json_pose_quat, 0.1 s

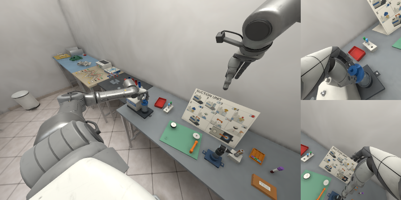R 618 56 530, 0 0 -100, 100 0 0, 104, tips 9 -10 133, 25 112 135, 7 113 135, -11 113 131. L 600 538 156, 2 -3 -100, -100 6 -2, 29, tips 15 -26 133, 26 -73 135, 7 -71 135, -11 -47 60. Base. Camera 121 58 742, 58 49 -65, 65 -76 0
{"right": {"position": [0.618, 0.056, 0.530], "rotation": [0.000, 0.707, 0.707, -0.001], "gripper": 0.104, "thumb": [0.009, -0.010, 0.133], "index": [0.025, 0.112, 0.135], "middle": [0.007, 0.113, 0.135], "ring": [-0.011, 0.113, 0.131]}, "left": {"position": [0.600, 0.538, 0.156], "rotation": [0.003, 0.687, -0.726, 0.018], "gripper": 0.029, "thumb": [0.015, -0.026, 0.133], "index": [0.026, -0.073, 0.135], "middle": [0.007, -0.071, 0.135], "ring": [-0.011, -0.047, 0.060]}, "base": [0.000, 0.000, 0.000]}

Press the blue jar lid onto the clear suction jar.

{"left": {"gripper": 0.033, "thumb": [0.014, -0.024, 0.134], "index": [0.026, -0.075, 0.135], "middle": [0.007, -0.073, 0.135]}}
